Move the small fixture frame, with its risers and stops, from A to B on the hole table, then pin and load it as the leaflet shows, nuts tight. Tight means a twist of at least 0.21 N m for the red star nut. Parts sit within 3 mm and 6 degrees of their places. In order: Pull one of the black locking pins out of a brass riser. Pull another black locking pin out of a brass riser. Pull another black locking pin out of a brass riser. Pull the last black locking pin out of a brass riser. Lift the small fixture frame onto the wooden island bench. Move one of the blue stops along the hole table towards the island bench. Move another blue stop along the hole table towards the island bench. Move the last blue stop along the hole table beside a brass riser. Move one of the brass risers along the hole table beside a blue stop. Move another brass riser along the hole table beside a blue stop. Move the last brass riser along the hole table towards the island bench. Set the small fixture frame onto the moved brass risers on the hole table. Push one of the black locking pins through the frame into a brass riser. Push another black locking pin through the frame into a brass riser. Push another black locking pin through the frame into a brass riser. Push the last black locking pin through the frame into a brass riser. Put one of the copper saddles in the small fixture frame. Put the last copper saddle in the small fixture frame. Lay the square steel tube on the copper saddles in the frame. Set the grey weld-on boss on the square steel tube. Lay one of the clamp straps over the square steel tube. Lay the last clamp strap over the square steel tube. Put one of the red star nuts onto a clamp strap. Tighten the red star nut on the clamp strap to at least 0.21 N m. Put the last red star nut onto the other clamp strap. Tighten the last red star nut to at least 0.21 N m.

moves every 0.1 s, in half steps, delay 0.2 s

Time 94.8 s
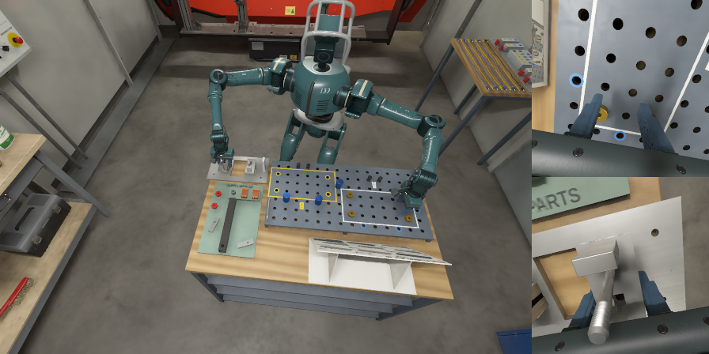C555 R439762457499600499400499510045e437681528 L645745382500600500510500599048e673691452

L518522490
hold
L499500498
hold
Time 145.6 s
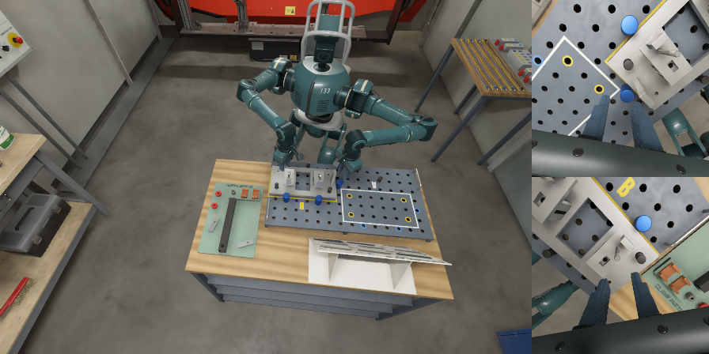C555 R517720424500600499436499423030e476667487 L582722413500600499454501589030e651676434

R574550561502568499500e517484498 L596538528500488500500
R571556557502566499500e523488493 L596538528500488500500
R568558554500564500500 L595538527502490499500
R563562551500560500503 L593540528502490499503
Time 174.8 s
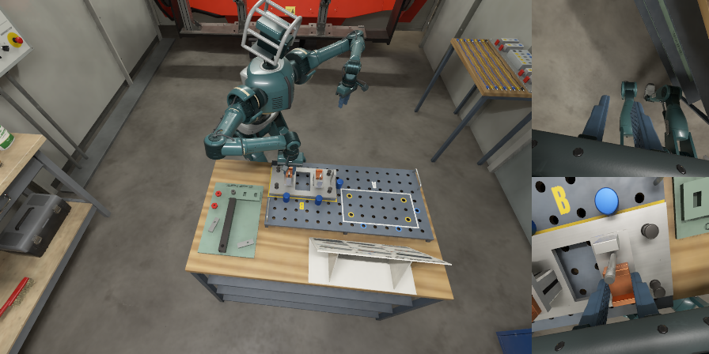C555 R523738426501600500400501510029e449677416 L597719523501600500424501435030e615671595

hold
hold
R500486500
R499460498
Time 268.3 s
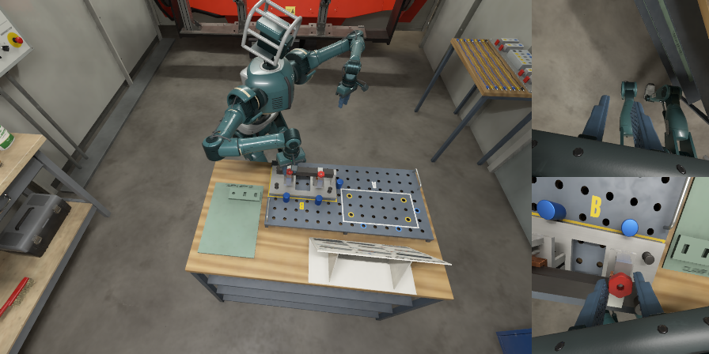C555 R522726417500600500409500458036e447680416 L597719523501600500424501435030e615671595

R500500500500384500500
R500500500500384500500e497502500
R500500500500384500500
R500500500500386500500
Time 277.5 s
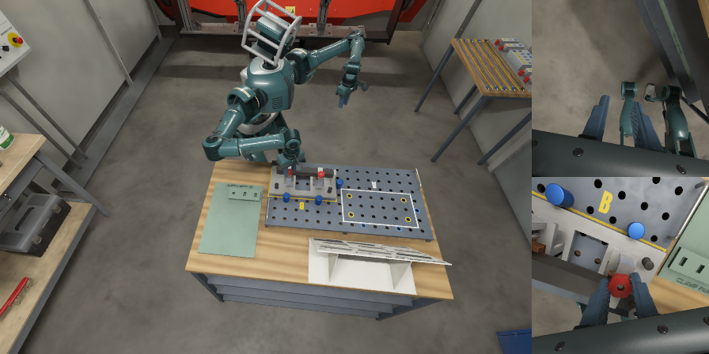C555 R522726417500600500409500459028e447680416 L597719523501600500424501435030e615671595

R500500500500616500500
R500500500500616500500e498494501
R500500500500614500500
R500500500500614500500
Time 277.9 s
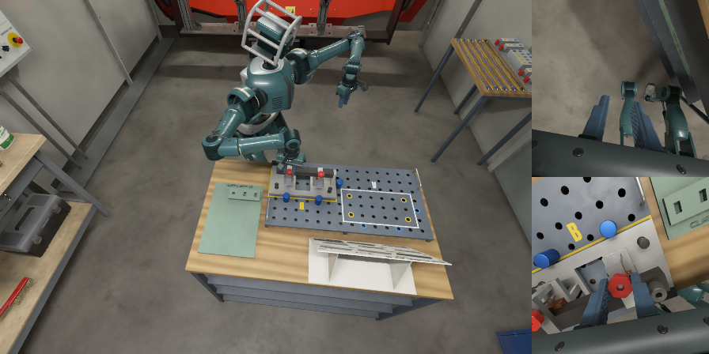C555 R522726417501600500408501539028e447679416 L597719523501600500424501435030e615671595

R500500500500606500500
R500500500500570500500
hold
R500500500500504500500
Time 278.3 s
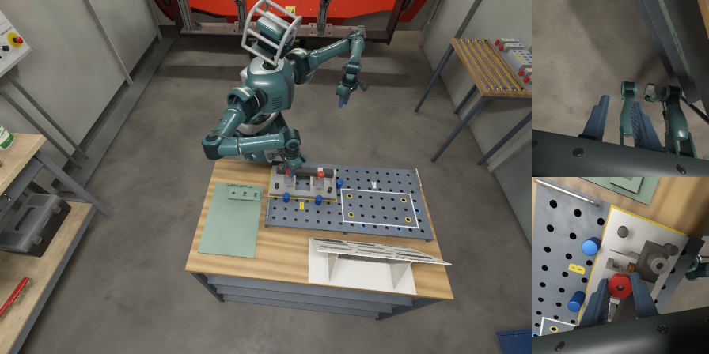C555 R522726417501600499461501592028e447678416 L597719523501600500424501435030e615671596

hold
R500500500500494500510
R500500500500454500508e501494502
R500500500500412500500
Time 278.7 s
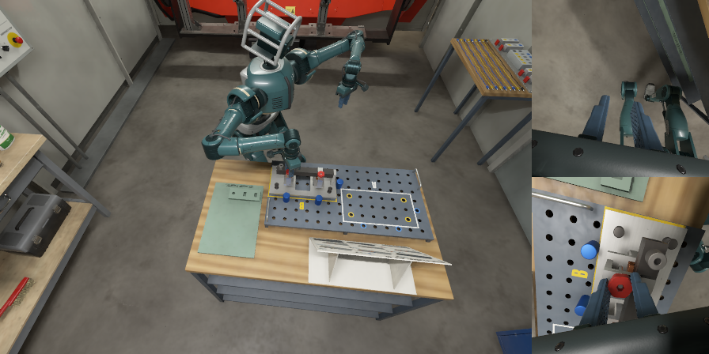C555 R522726417501600499466501594028e447678416 L597719523501600500424501435030e615671595

R500500500500390500500
R500500500500388500500
R500500500500386500500
R500500500500384500500e500498500
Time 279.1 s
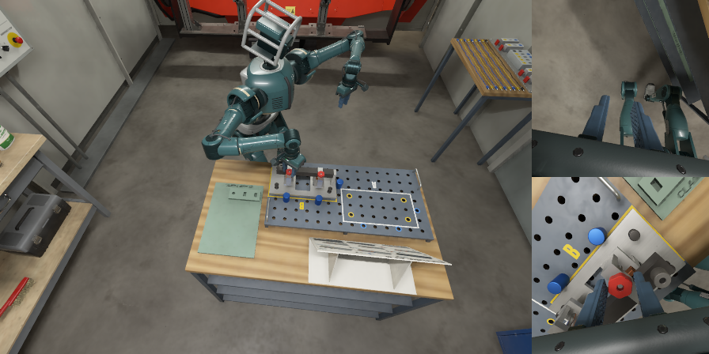C555 R522726417501600500418501557036e447678416 L597719523501600500424501435030e615671596

R500500500500384500500
R500500500500384500500
R500500500500386500500
R500500500500386500500
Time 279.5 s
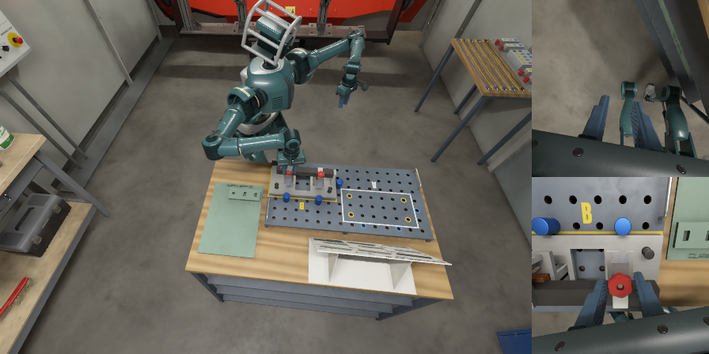C555 R522726417500600500403500478036e447679416 L597719523501600500424501435030e615671595

R500500500500386500500e500500500
R500500500500386500500
R500500500500386500500
R500500500500386500500
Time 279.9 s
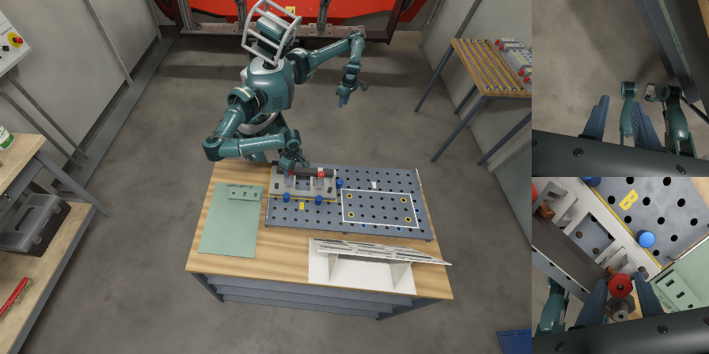C555 R522726417500600500450500413036e447680416 L597719523501600500424501435030e615671595

R500500500500386500500e500502500
R500500500500384500500
R500500500500384500500
R500500500500384500500e500500500
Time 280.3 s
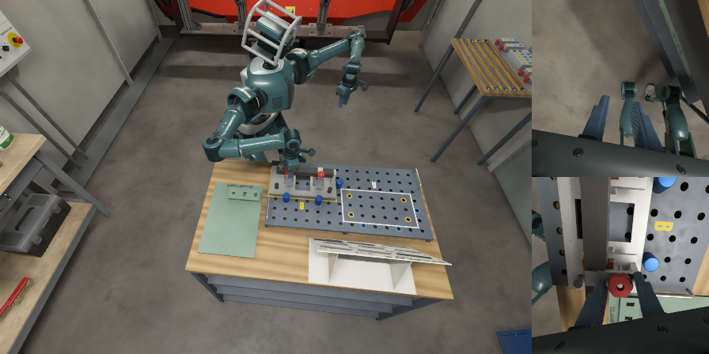C555 R522726417500600499530499405036e448681416 L597719523501600500424501435030e615671596

R500500500500384500500
R500500500500384500500
R500502500501386502500
R500500500501386502500
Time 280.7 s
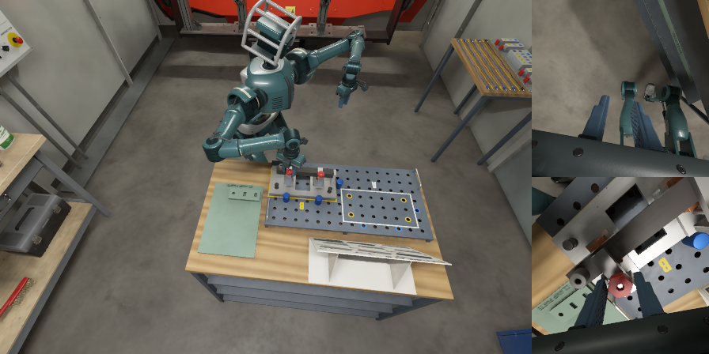C555 R522726417501600499591499458036e447681415 L597719523501600500424501435030e615671595

R500500500500386500500e498496501
R500500500500386500500
R500498500500384500500
R500500500500384500500
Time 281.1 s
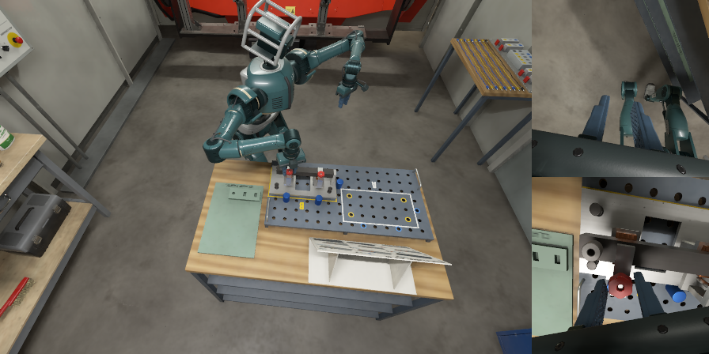C555 R522726417500600499593500538036e448682415 L597719523501600500424501435030e615671595

R500500500500386500500
R500500500500398500464
R500500500500476500500e500498500
R500500500500560500500
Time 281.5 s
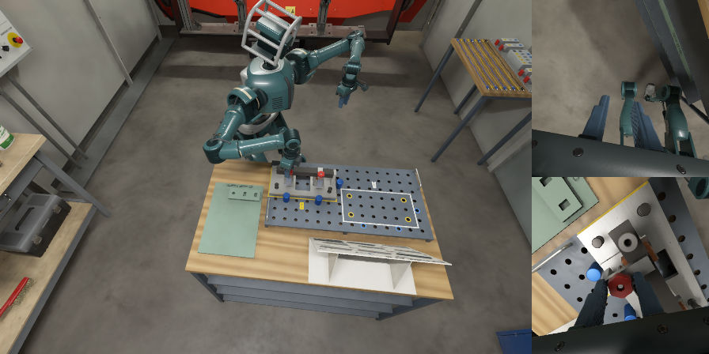C555 R522726417501600499536500593036e448683415 L597719523501600500424501435030e615671595

R500500500500606500500
R500500500500616500500e498494501
R500500500500616500500
R500500500500614500500
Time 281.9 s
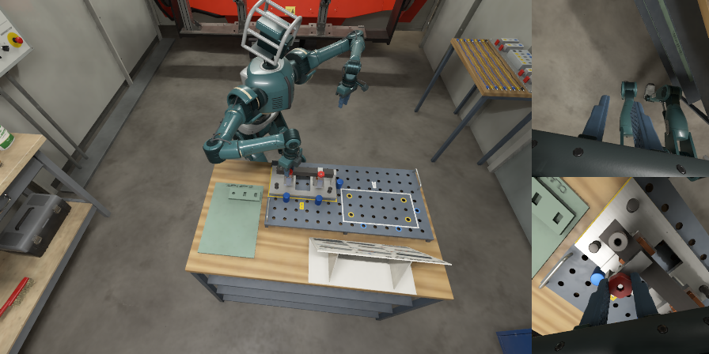C555 R522726417501600499570500572028e448683415 L597719523501600500424501435030e615671595

R500500500500616500500
R500500500500614500500e498492501
R500500500500614500500
R500500500500614500500
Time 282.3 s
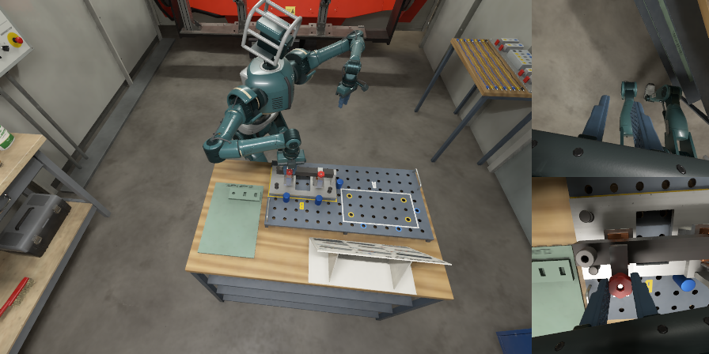C555 R522726417500600499600500497028e448682415 L597719523501600500424501435030e615671596

R500500500500614500500
R500500500500614500500
R500500500500614500500e498494501
R500500500500616500500
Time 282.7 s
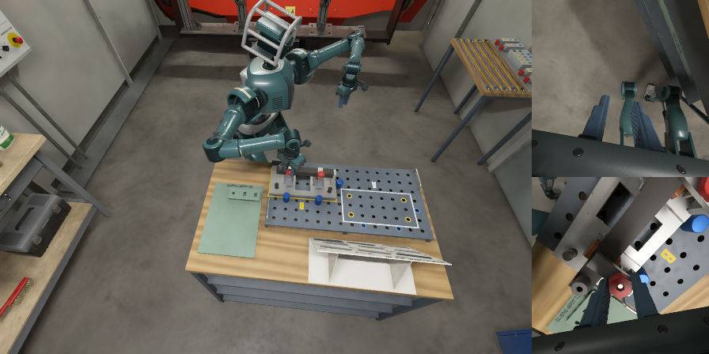C555 R522726417500600499566499425028e448681415 L597719523501600500424501435030e615671595

R500500500500616500500
R500500500500614500500
R500500500500614500500e498494501
R500500500500616500500
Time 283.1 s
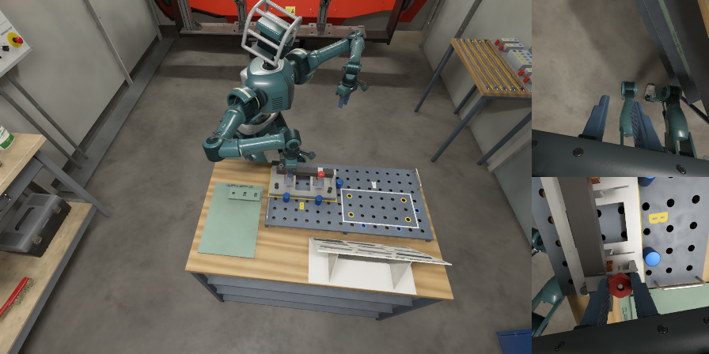C555 R522726417500600500490500401028e448681416 L597719523501600500424501435030e615671595

R500500500500614500500
R500500500500614500500
R500500500500614500500e498494501
R500500500500616500500
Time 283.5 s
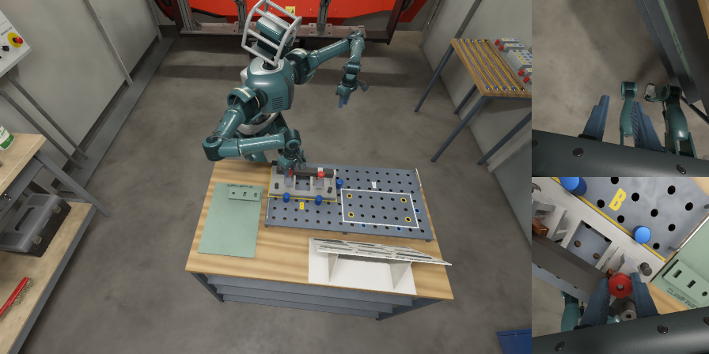C555 R522726417500600500420500440028e447680416 L597719523501600500424501435030e615671595

R500500500500616500500
R500500500500616500500
R500500500500614500500e498494501
R500500500500608500500
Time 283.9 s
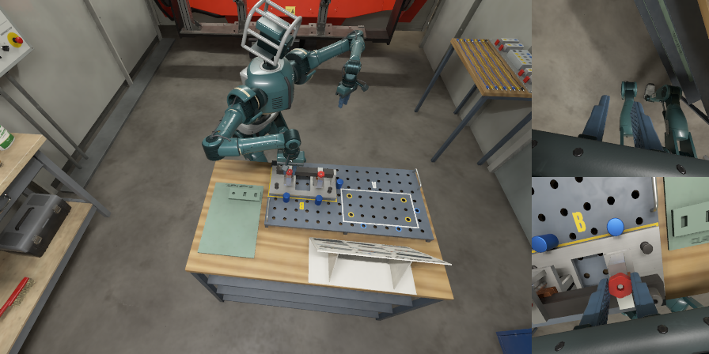C555 R522726417501600500402501518028e447679416 L597719523501600500424501435030e615671595

R500500500500570500500
R500500500500530500500
hold
hold
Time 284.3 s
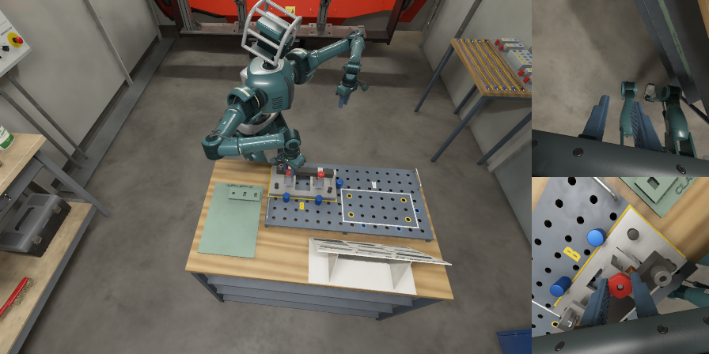C555 R522726417501600499429501570028e447679416 L597719523501600500424501435030e615671596

R500500500500506500514
hold
hold
hold
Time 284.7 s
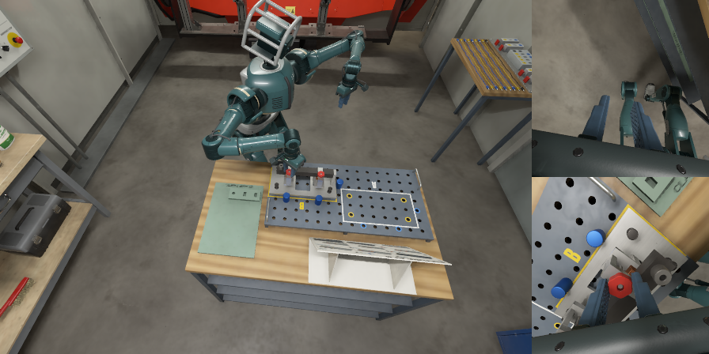C555 R522726417501600499430501571035e447679416 L597719523501600500424501435030e615671595

R500498500500500500500
R500482500
R502460499500498500508
R506440492500486500500
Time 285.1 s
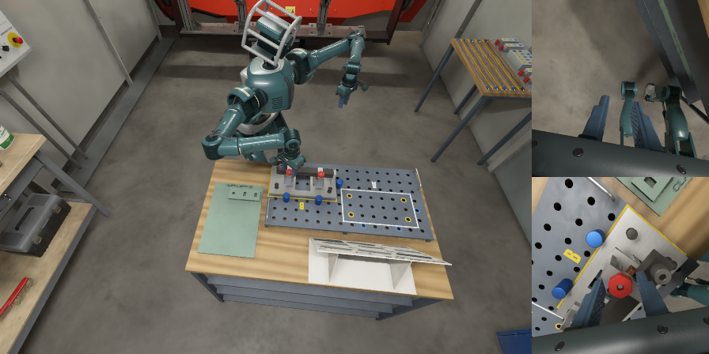C555 R522726417501600499431501572042e447679416 L597719523501600500424501435030e615671595

R512430484500472500519
R519426476500458500500e528466502
R523426469500448500519
R526428466500442500500
